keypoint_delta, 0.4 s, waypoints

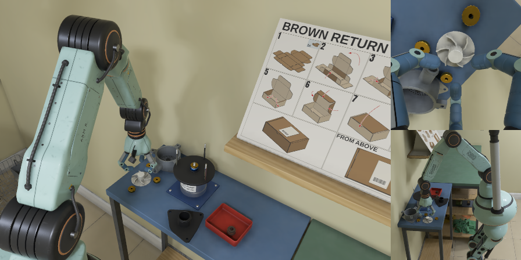R -171 775 814, 0 100 -1, -85 1 53, 46, tips 0 -32 132, 27 15 132, -26 15 132. Base. Camera 834, 2 59 80, 100 -4 0

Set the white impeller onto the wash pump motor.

R501544500496501503504501498t500500500i500500500m500500500
